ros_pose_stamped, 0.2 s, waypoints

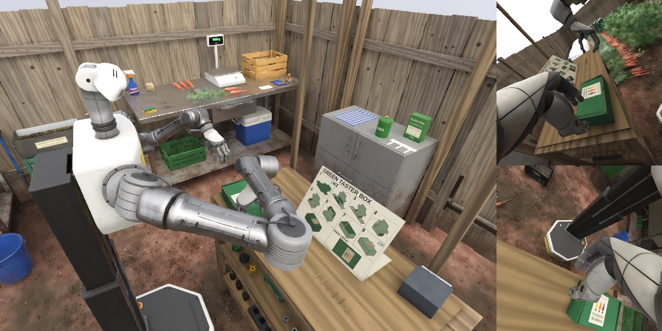R 477 -148 1052, 38 13 -92, -92 15 -36, 43, tips 14 21 134, 25 80 135, 6 80 135, -11 81 131. L 483 243 1070, 7 -19 -98, -32 92 -21, 44, tips 14 -21 134, 25 -81 135, 6 -81 136, -11 -81 132. Base. Camera 97 -836 1822, 37 73 -57, 89 -45 0
right_pose: {position: {x: 0.4774, y: -0.1482, z: 1.0518}, orientation: {x: -0.649, y: 0.733, z: -0.078, w: 0.189}}
right_gripper: {position: 0.0432}
right_thumb: {thumb_x: 0.0137, thumb_y: 0.0210, thumb_z: 0.1344}
right_index: {index_x: 0.0246, index_y: 0.0804, index_z: 0.1354}
right_middle: {middle_x: 0.0064, middle_y: 0.0804, middle_z: 0.1354}
right_ring: {ring_x: -0.0114, ring_y: 0.0809, ring_z: 0.1314}
left_pose: {position: {x: 0.4826, y: 0.2427, z: 1.0697}, orientation: {x: -0.166, y: 0.981, z: -0.102, w: 0.018}}
left_gripper: {position: 0.0435}
left_thumb: {thumb_x: 0.0137, thumb_y: -0.0210, thumb_z: 0.1343}
left_index: {index_x: 0.0249, index_y: -0.0806, index_z: 0.1354}
left_middle: {middle_x: 0.0062, middle_y: -0.0808, middle_z: 0.1357}
left_ring: {ring_x: -0.0109, ring_y: -0.0812, ring_z: 0.1317}
base: {forward: 0.0000, left: 0.0000, turn_left: 0.000}

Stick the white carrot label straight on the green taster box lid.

finished: true
